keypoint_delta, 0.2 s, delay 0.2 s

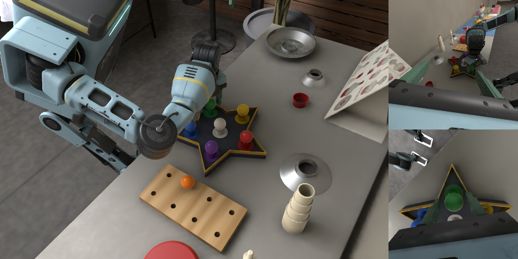R -4 775 772, 0 100 0, 89 0 46, 60. L 141 509 984, -11 35 -93, -92 32 23, 110. Base. Camera 838, -6 76 65, 100 8 0

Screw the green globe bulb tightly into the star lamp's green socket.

R498457497507502503503497510 L500500500
